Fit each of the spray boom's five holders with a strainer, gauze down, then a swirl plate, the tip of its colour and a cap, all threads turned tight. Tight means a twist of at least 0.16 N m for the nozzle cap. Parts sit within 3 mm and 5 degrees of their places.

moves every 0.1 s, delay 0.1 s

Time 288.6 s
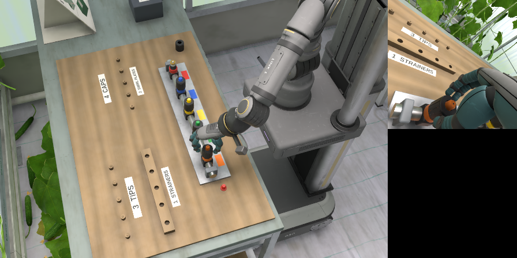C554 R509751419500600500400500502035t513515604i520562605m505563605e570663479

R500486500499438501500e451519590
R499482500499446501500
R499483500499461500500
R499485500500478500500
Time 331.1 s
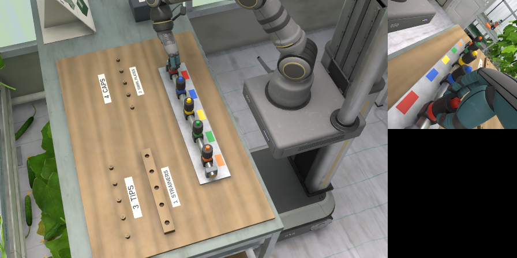C554 R482753502500600500507500400021t512521604i520555605m505555605e543673496

R499499500500575500500i498487496
R499499500500575500500
R500499500499574500500
R500499500499566500500
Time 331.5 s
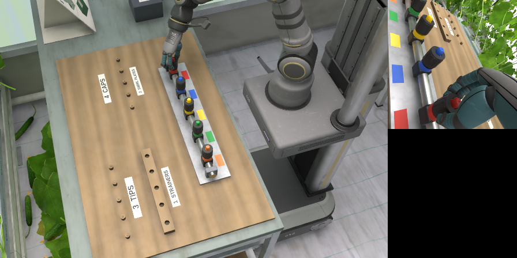C554 R482753502500600500428500430021t511520604i521554605m505555605e559665490

R500499500500557500500
R500500500500550500500
R500499500501542500500
R500499500501535500500
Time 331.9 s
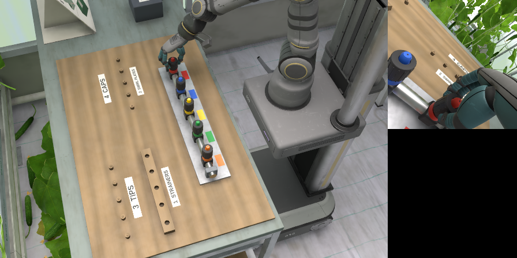C554 R482753502500600499400500497021t510522604i521555606m505557605e570663486

R500499500501528500500t506524491i497486495m500487495
R499499500500525500500
R499499500500525500500
R500499500500525500500
